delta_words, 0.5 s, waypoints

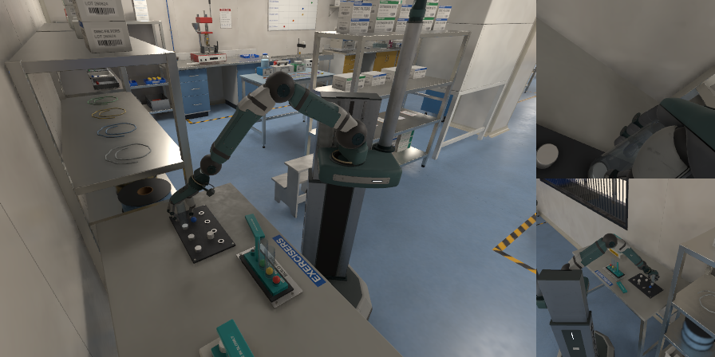R -315 672 832, -5 100 -1, -97 -5 -23, 26, tips 15 28 124, 24 68 125, 6 69 125. Base. Camera 1587, 1 52 86, 100 -1 0

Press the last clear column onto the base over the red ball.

R right 50 up 50 near 50 tipnear 3 ccw 6 tipleft 10 close 15t501508498i499496499m500496499 B500500501
